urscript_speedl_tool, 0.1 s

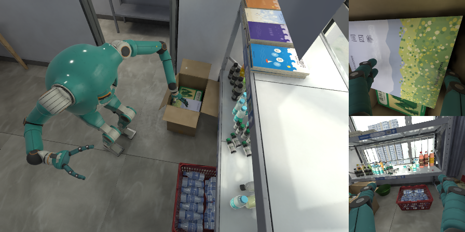R -409 824 291, 100 7 -6, -6 9 -99, 126, tips 0 -75 146, 12 74 147, -12 74 147. L 71 1248 978, 29 96 -5, -92 29 28, 126, tips 0 81 142, 12 -71 147, -12 -71 147. Base. Camera 1592, 2 83 56, 100 -2 0

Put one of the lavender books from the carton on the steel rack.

speedl(in_tool([0.000, 0.000, 0.000, 0.00, 0.00, 0.00]), a=5) # right
rq_move(0) # right
set_thumb([0.000, 0.000, 0.000]) # right
set_index([0.000, 0.000, 0.000]) # right
set_middle([0.000, 0.000, 0.000]) # right
speedl(in_tool([-0.001, -0.039, -0.004, 0.21, 0.01, -0.03]), a=5) # left
rq_move(11) # left
set_thumb([0.000, -0.014, 0.008]) # left
set_index([0.000, 0.000, 0.000]) # left
set_middle([0.000, 0.000, 0.000]) # left
set_base([0.000, 0.000, 0.00])
